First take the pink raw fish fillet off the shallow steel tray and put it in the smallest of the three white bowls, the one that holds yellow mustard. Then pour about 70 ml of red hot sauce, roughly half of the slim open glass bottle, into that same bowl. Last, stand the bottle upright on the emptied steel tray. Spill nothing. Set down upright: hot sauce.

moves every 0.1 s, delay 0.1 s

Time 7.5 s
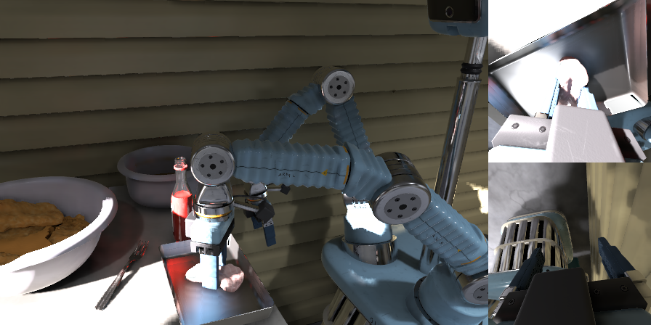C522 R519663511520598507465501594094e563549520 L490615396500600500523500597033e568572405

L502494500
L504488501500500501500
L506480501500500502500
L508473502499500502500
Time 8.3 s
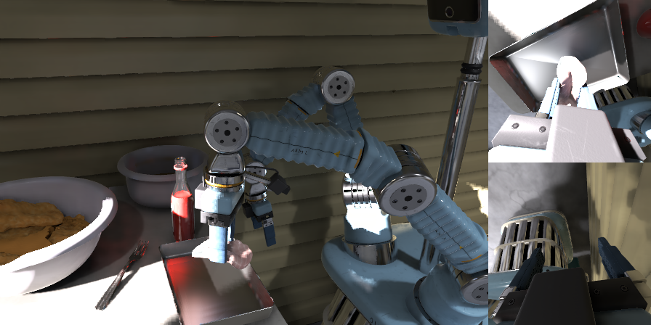C522 R519663511520598507465501594094e563549520 L494601397496600499523501597032e571569407

L501498500500500500503
hold
L501499500
L501499500500500500497
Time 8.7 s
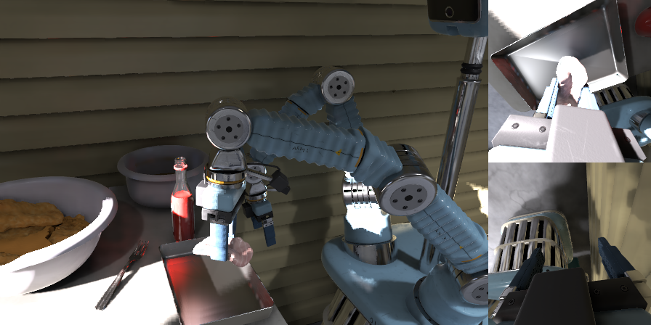C522 R519663511520598507465501594094e563549520 L494601397496600499523501597036e571569407

hold
hold
hold
L502494509501500502500
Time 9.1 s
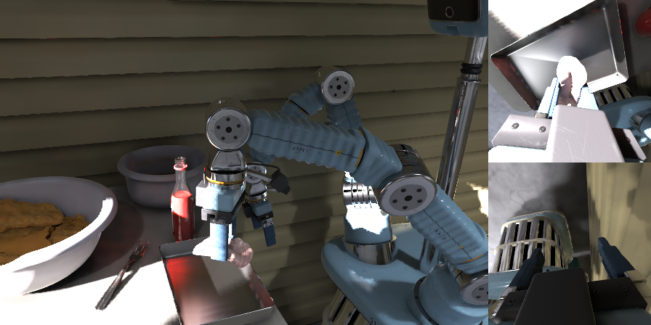C522 R519663511520598507465501594094e563549520 L494601397497600500523501597034e571569407

L503490519501501505500
L505484529502501508500
L506481536503501510500
L506477543504501512500
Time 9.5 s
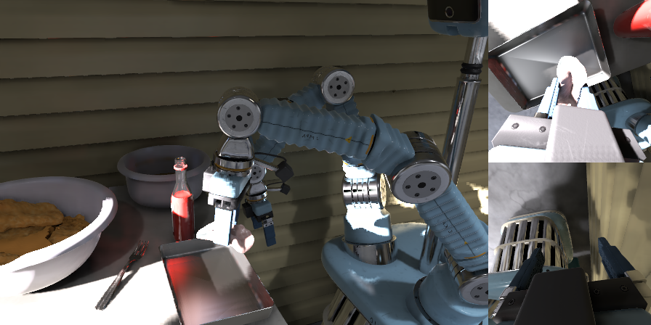C522 R519663511520598507465501594094e563549520 L495597406488599502524501597034e577563408

L506475548505501513500
L504475551505502514500
L500476553505502514500
L494477553505502514500
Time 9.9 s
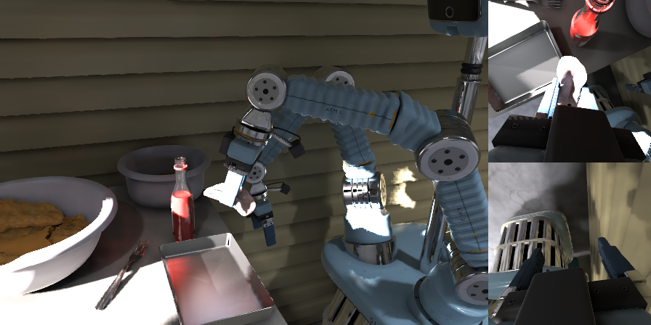C522 R519663511520598507465501594094e562549520 L495586429467594509526500597034e591553412

L488478552505502515500
L483481550505501515500
L488488532504501509500
hold
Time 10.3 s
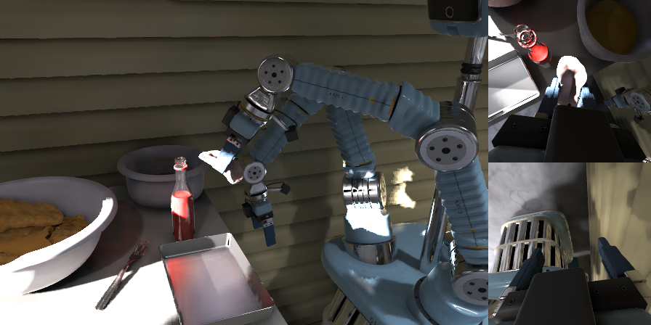C522 R519663511520598507465501594094e562549520 L489579449451586515528500596034e592552418

R500498499 L500498499
L501499499500500501500
hold
L501498499
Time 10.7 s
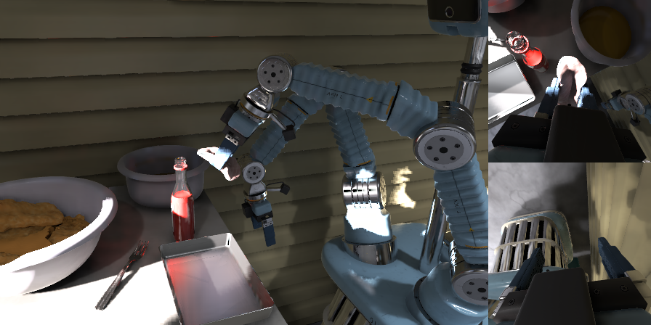C522 R519663511520598507465501594094e562549520 L489579449450585515528500596034e592552418

L499498502
L493499508501500502500
L486498516501501504500
L480498522502501506500
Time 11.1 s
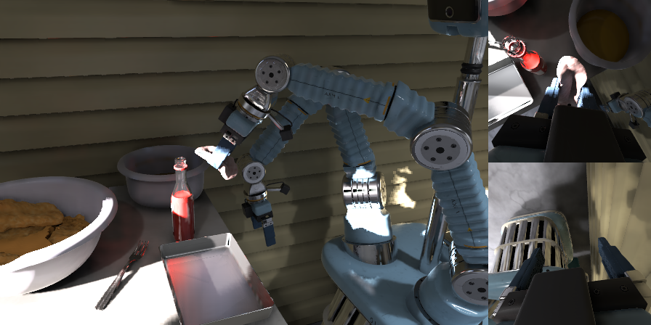C522 R519663511520598507465501594094e562549520 L486579452448584516529500596034e589553419

L474497527502501507500
L469497532503501508500
L466497535503501510500
L465497537503501511500
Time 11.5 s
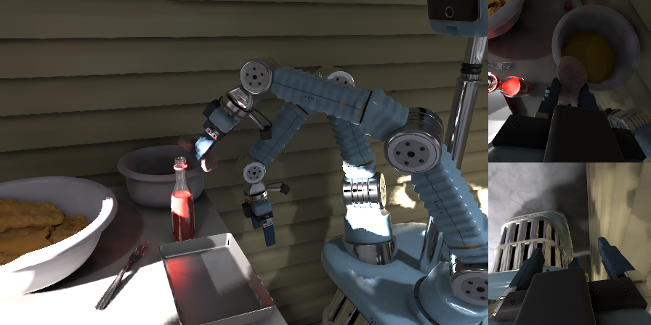C522 R519663511520598507465501594094e562549520 L472579465439577519530500595034e580559428

L465496537503500510500
L464497537504501510500
L466503535503501509500
L470517528502501506500
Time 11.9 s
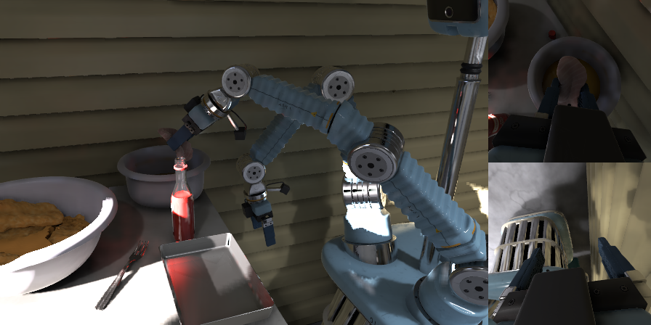C522 R519663511520598507465501594094e562549520 L459578478431568523531500595034e570568438

L478530520
L486536510500500499500
L493536504499500497500
L498532501499500497500
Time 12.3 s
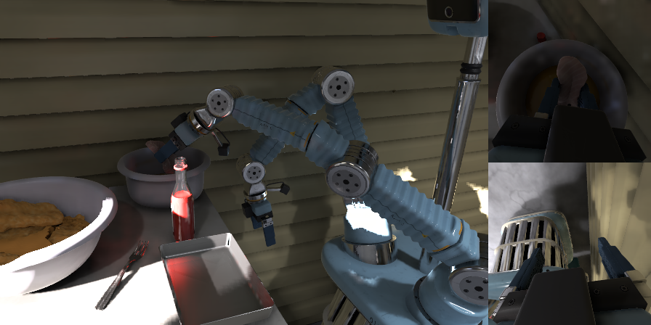C522 R519663511520598507465501594094e563549520 L450592486430568523532500595034e561580446

L500525499499500497500
L501517499499500498500
L501511500499500498530
L502504499
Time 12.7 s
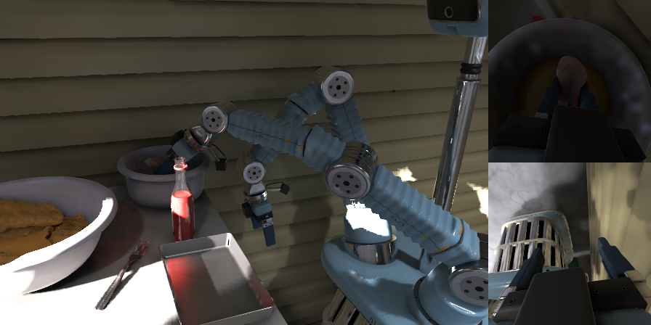C522 R519663511520598507465501594094e563549520 L449602486433571522532500595035e561580444

hold
hold
L501498500
hold
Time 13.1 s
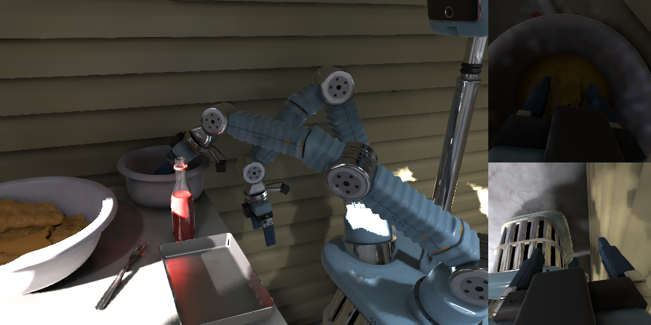C522 R519663511520598507465501594094e562549520 L449603486434571522532500595064e561580444

hold
hold
hold
hold
